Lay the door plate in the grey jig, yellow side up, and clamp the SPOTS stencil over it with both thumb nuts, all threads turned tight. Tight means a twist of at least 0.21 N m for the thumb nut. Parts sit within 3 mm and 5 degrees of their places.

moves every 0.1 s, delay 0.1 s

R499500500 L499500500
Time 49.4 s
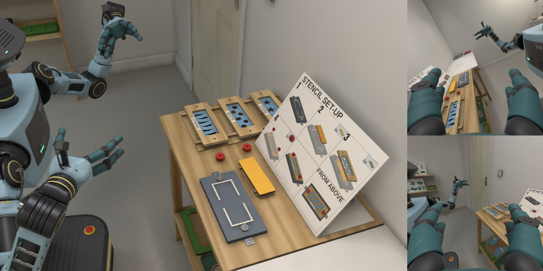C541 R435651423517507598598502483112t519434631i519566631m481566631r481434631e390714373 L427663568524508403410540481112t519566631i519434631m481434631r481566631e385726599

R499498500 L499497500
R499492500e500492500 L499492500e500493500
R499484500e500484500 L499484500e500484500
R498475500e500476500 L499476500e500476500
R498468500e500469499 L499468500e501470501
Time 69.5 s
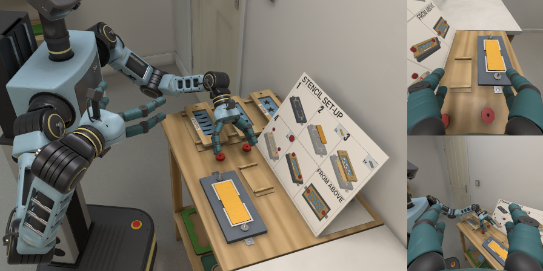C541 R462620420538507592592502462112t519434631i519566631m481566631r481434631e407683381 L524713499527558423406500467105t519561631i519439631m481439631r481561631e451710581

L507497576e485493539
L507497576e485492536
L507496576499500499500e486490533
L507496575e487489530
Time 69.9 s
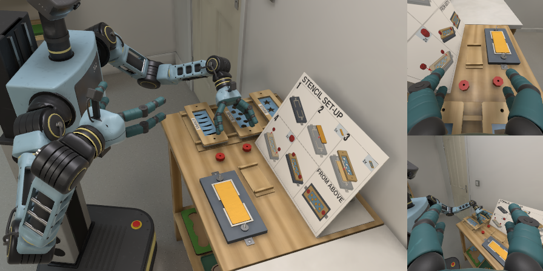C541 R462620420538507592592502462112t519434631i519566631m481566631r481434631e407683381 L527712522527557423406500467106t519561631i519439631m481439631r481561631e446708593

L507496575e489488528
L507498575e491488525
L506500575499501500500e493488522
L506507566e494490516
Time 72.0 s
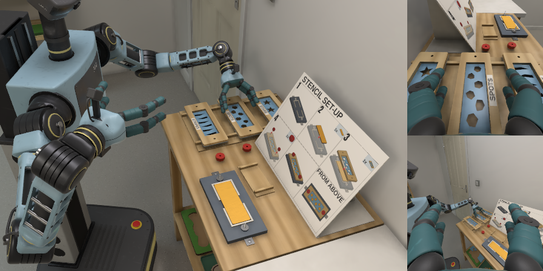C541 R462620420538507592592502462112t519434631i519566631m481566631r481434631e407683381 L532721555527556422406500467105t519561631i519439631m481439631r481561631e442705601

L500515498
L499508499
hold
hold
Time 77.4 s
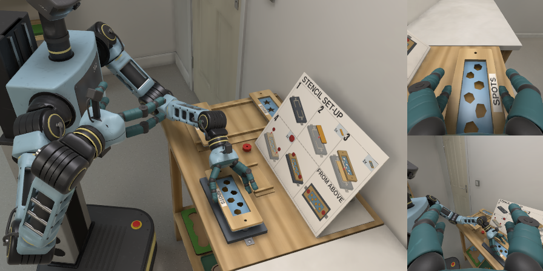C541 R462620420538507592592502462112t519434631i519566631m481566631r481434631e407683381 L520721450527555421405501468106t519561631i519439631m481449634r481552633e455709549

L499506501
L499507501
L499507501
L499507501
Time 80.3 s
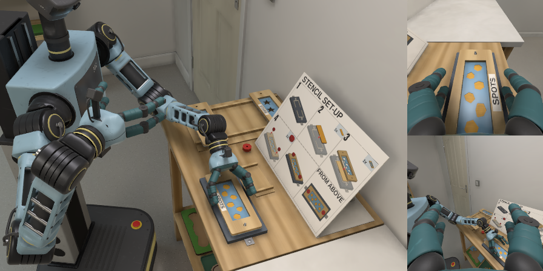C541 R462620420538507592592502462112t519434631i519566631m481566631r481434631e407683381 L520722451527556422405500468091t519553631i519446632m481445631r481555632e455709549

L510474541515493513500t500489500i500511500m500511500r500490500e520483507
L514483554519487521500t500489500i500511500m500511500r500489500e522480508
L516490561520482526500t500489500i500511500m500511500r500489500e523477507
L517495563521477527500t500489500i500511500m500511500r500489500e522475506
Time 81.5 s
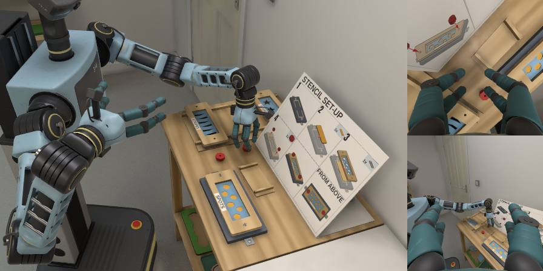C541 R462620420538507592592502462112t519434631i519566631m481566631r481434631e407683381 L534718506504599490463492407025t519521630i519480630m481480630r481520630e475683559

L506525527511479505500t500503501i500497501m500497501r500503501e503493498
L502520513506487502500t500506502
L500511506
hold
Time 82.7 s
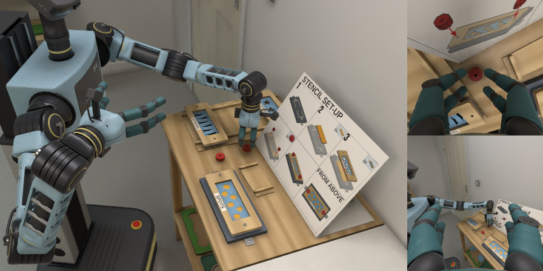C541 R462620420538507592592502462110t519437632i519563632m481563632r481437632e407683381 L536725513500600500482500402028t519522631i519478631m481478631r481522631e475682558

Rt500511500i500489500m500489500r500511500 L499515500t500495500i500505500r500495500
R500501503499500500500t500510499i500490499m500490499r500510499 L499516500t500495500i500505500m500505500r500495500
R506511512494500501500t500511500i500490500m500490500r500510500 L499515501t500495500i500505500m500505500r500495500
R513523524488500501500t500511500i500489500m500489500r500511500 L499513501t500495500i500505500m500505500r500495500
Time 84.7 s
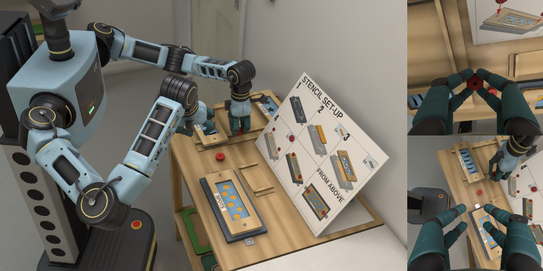C541 R497682476516589542599484497030t519477631i519523631m481523631r481477631e449671399 L524717520503600500537499407004t519509630i519489630m481489630r481511630e474682576

R528549549475491504500 L438499534499428502500e483482565
R527549548476490505500 L438500534499427503500e480480560
R527550547476490505500 L439500534499427503500e476486552
R526552545478490505500 L442500532499429503500e474492545
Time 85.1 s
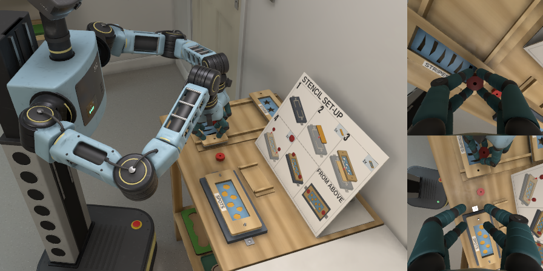C541 R506698491506598519599492512030t519477631i519523631m481523631r481477631e462669421 L505717530503600500592497461004t519509630i519489630m481489630r481510630e467677596

R521556537482490504500 L449499528499438503500e475498535
R516559528486490503500 L459499522499451503500
R509556516492492501500 L473499513500469502500
R504548508496494500500
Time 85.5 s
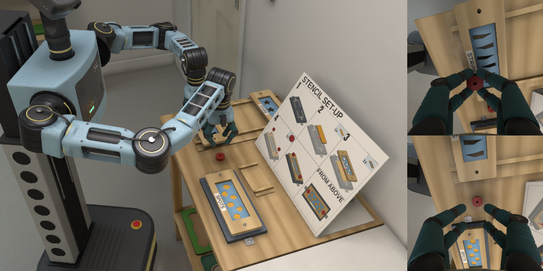C541 R512717501499600501597501523030t519477631i519523631m481523631r481477631e466670440 L491717538502600500598499519004t519509630i519489630m481489630r481510630e460676606

R501532502499496499500
R500517500 L498500500500498501500
L499500500500499501500
hold
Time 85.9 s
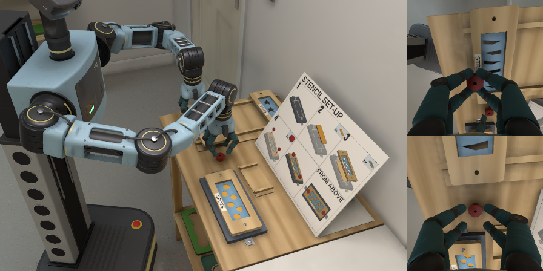C541 R512725502499600500596501527030t519477631i519523631m481523631r481477631e465673441 L490717539500600500597500525004t519509630i519489630m481489630r481510630e459676607

hold
L499499499
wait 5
R498499498 L499499498
Lt499494498
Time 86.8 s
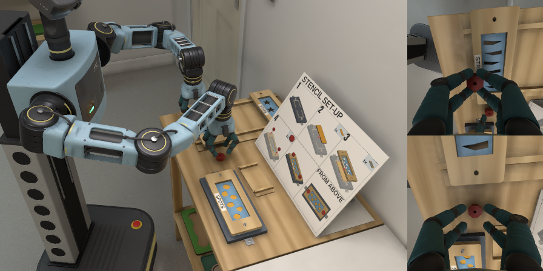C541 R512725502500600500596500527030t519477631i519523631m481523631r481477631e465673441 L490717539500600500597500525004t519509630i519489630m481489630r481510630e459676607

hold
hold
hold
R499504499t500505500i500495500m500495500r500505500
R498509498
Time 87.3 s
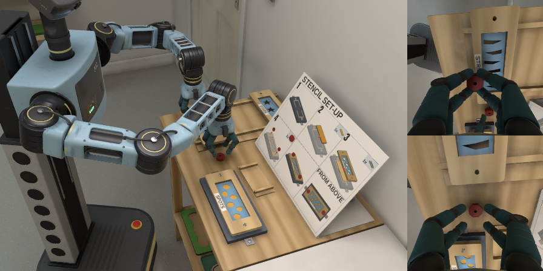C541 R512725501500600500596500527029t519477631i519523631m481523631r481477631e465673441 L490717539500600500597500525004t518510631i519490630m481489630r481511630e459676607

R498514497t500505500i500495500m500495500r500505500 L499500499
R498516497500501499500t500505500i500495500m500495500r500505500
R499516498t500505500i500495500m500495500r500505500
R499514499t500505500i500495500m500495500r500505500
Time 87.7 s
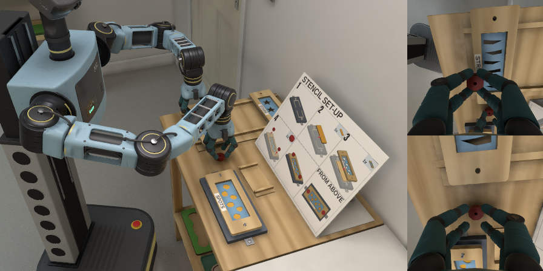C541 R512729501500600500597500526016t519484631i519517631m481517631r481483631e465675440 L490717539500600500597500525004t518510631i519490630m481489630r481511630e459676607

R499510499t500505500i500495500m500495500r500505500
Rt500505500i500495500m500495500r500505500
Rt500499500i500495500m500499500r500505500
Rt500502499i500496498m500496498r500503498
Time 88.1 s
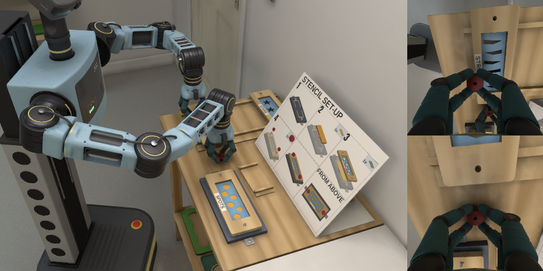C541 R512732501500600500597500526007t519489631i519512632m481512632r481488631e465676441 L490717539500600500597500525004t518510631i519490630m481489630r481511630e459676607

Rt500505497i500492496m500491496r500507496
R499500499t500509496i500488494m500486494r500512494
R499498499
R499495499m500488495
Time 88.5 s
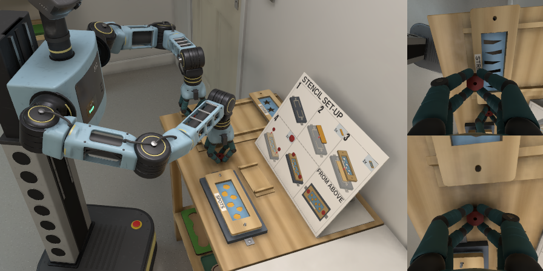C541 R512733501500600500597500526004t519490630i519510630m481511630r481489630e465676440 L490717539500600500597500525004t518510631i519490630m481489630r481511630e459676607

R499484500t500506498i500491496m500491496r500510496
R499472498t500505499i500493497m500493497r500508497
R501461489
R503458477 L499499497500499500500
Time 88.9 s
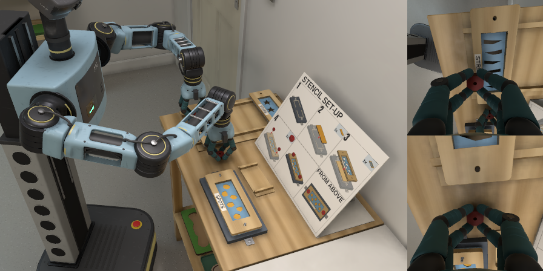C541 R512727501501600500597499526005t519490631i519511630m481511631r481489630e465673439 L490717539500600500597500525004t518510631i519490630m481489630r481511630e459676607

R507468459500501500500t499506497i500491496m500491496r500509496 L503499486500493500500
R510481445500502501500i500490496m500490496r500511496 L508500472500486500500
R512493435t499507497i500488495m500488495r500512495 L513501456500475500500e528500462
R513497432500502501500 L517502444500466499500e532499451
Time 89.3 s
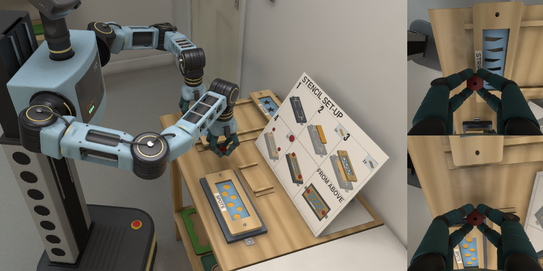C541 R515718488501600500597499525004t519490630i519511630m481511630r481490630e464670428 L491717534500600500594500533004t518510631i519490630m481489630r481511630e464678601

R513499431500502500500t500504498i500492497m500492497r500507497 L520502436500460499500e533493444
R513499431499503500500t500505498r500508497 L521502433500458499500e530492439
R512499431499503500500r500507497 L521501432500457499500e525493436
R512499431499503500500 L521501432500457499500
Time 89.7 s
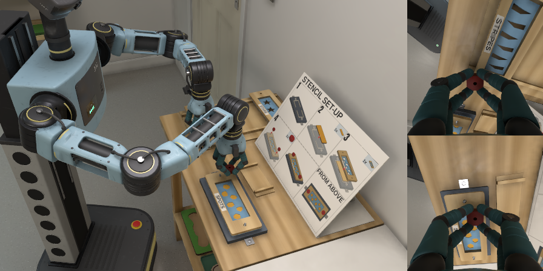C541 R520718466500600500598500522005t519490630i519511631m481511631r481489631e460669416 L498718514499600501572500569004t518510631i519490630m481489630r481511630e474675582

R512499432 L521501432499456499500
R513499432500502500500 L521502432499456499500
R513500433500502500500 L521502433499456498500
R512502437499503500500 L520503437499458498500
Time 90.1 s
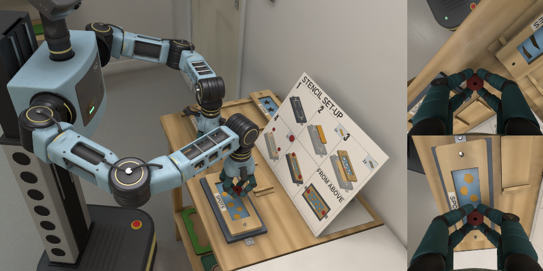C541 R524718444500600501598500520005t519490630i519511631m481511631r481489631e456668408 L506718492498600501532499595004t518510631i519490630m481489630r481511630e478674559

R509509450i500491496m500491496r500509496 L516508448499463498500
R505514465499502499500m500490496r500510496 L511512462499471498500
R502513482t499507497i500489495m500489495r500511495 L506511479499481498500
Rt499506498i500491496m500490496r500510496
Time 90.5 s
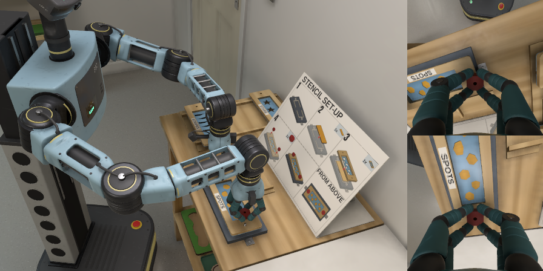C541 R527721428500600500598500517004t519490630i519510630m481511631r481489630e454668405 L511721476499600501493499600004t518510631i519490630m481489630r481511630e475672542

Rt500505498i500493497m500492497r500508497
R499500501
R499500501
hold
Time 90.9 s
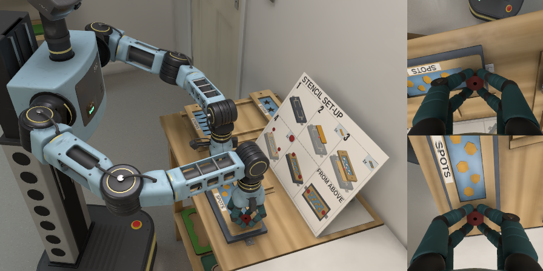C541 R528722427501600500599499517005t519490630i519511630m481511631r481489631e454669405 L511722474500600501487499599004t518510631i519490630m481489630r481511630e475673541

hold
hold
L499499501
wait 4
R499499502 L499499502
R499499503
hold
hold
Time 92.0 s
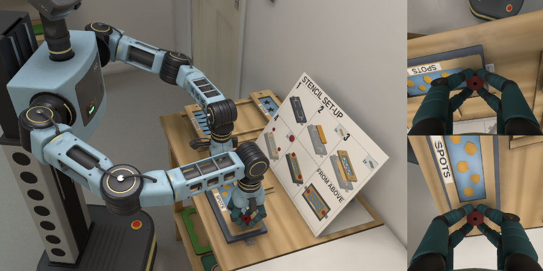C541 R528722427501600500599499517005t519490630i519511630m481511631r481489631e454669405 L511722474500600500487500599004t518510631i519490630m481489630r481511630e475673542

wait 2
L499500502
R499500501 L499501502
R499501501500500501500 L500502502
R499503501 L499503502499499500500
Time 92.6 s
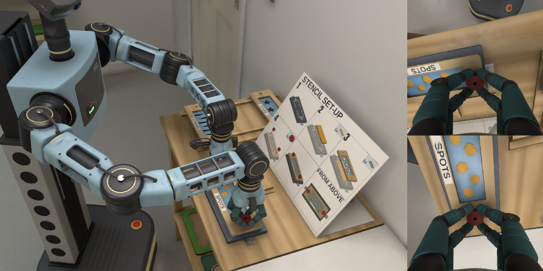C541 R528722428500600500599500517005t519490630i519511630m481511631r481489631e454669405 L512723475500600500487500599004t518510631i519490630m481489630r481511630e475673542

R499503501 L499503502499498500500
R499503501500502500500 L499503502499500500500
R499502501500511500500 L499502501500510500500
R499502501500524500500t499505498i501491496m501491496r501509496 L499501501500523500500
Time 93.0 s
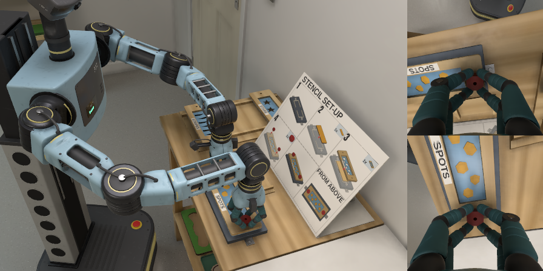C541 R528723428500600500599500514005t519490630i519511630m481511631r481489631e454669406 L512724475500600500489500599004t518510630i519490630m481489630r481511630e475673542

R499502501500542500500t499506498i501490496m501489496r501511496 L499501501500541500500
R499501501500557500500t499507498i501489496m501488495r501512495 L499501501500556500500
R498500501500566500500i501490496m501488495r501512495e501507503 L499501501500566500500
R498500501500571500500i501490496m501488495r501511495 L499501501500571500500
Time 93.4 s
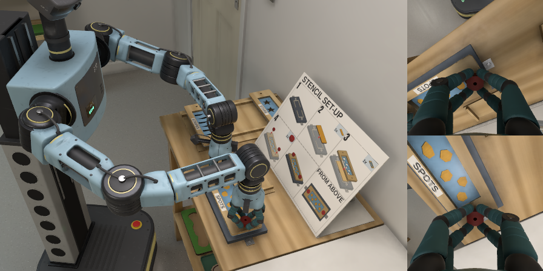C541 R528724427500600500592501462003t519490631i519510630m481511631r481490630e454670406 L512724475500600500540500592004t518510631i519490630m481490630r481511630e475672542

R498500501500572500500i501490496m501488495r501511495 L499501501500573500500
R498500501499573500500 L499501501500573500500
R498500501499573500500 L499501501500573500500
R498500501500573500500 L499501501500573500500i500512494m500510496
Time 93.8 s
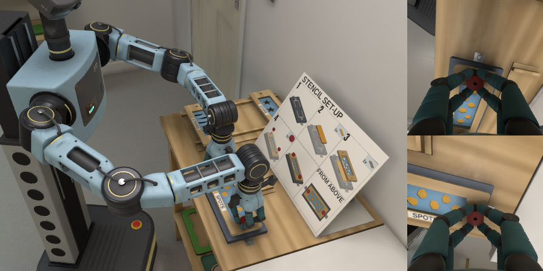C541 R528724427500600500537500407003t519491631i519510631m481511631r481490630e454672406 L512724475499600500594501535004t518510630i519490630m481490630r481511630e476670542

R498500502500573500500 L499501501500574499500
R498500502500573500500 L499501501500574499500
R498500502500573500500t499506497i501489495m501487494r501511495 L499501501500574500500
R498500502500573500500 L499501501500573500500
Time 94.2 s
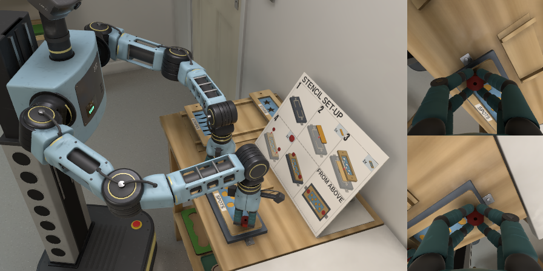C541 R528724427500600501458501409004t519491631i519510631m481511631r481490630e454673406 L512724475500600501590500456004t519510630i519490630m481490630r481511630e476668543

R498500502500573500500 L498501501500573500500
R498500502500573501500 L498501501500573500500
R498500503500572501500i501490496m501488495r501511496 L498501501500573500500
R498500503500572500500 L498501501500573500500
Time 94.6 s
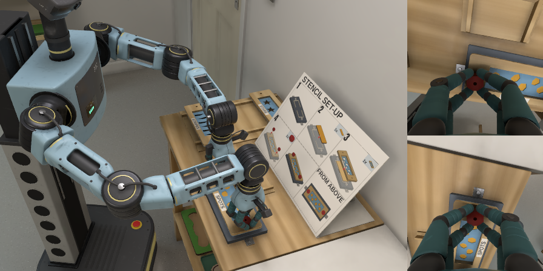C541 R528724427500600500405500468004t519490630i519510630m481511630r481490630e454674407 L512724475500600501531501405004t519510630i519490630m481490630r481511630e476667543

R498500503500573500500e501509505 L498501502500574500500
R498500503500573500500i501490496m501488495r501511495 L498501502500574500500
R498500503500573500500 L499501502500574500500
R499500503500573500500i501491496m501488495r501511495 L499501502500573500500
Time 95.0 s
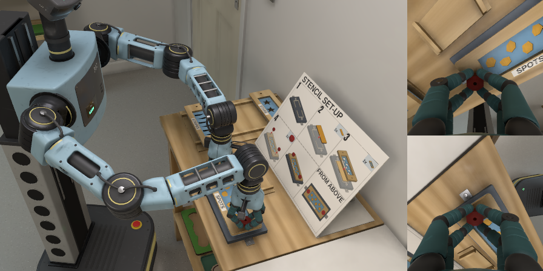C541 R527724427501600500411501546003t519490630i519509630m481511630r481490631e453677407 L512724475501600501452501412004t519510630i519490630m481490630r481510630e477666543

R499500503500572500500 L499501502500573500500
R499500503500573500500i501491496m501489495r501512494 L499501502500573500500
R499500502500573500500i501492496m501489495r501512494 L499501502500574500500
R499500502500573500500 L499501502500574501500
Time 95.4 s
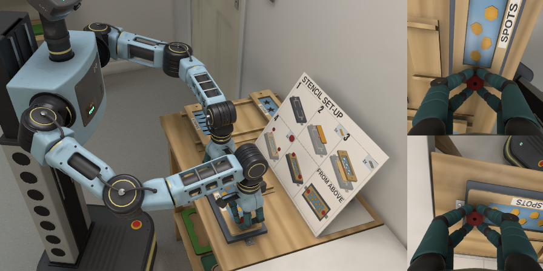C541 R527724427501600499472501596003t519490630i519509630m481510630r481489630e453679409 L512724475501600500404501473004t519510630i519490630m481490630r481511630e477665544

R499500502500572500500 L499501502500573500500
R499500502501572500500 L499501501500573500500
R499500502501573500500i501492497m501489495r501512495 L499501502500573500500
R499500502500569500500e502509510 L499501502500570500500
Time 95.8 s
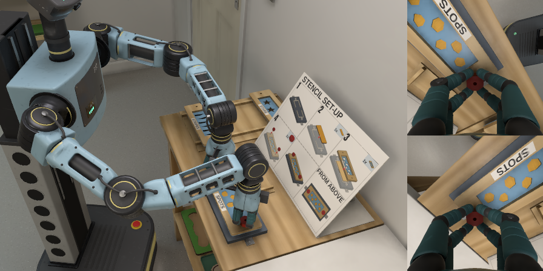C541 R528724427500600500549500587003t519490630i519509630m481510630r481489630e454680410 L512724475500600499414500551004t519510630i519490630m481490630r481511630e477665544

R499500502500551500500 L499501502500551500500
L499501502500529500500
hold
R499500502500503500500
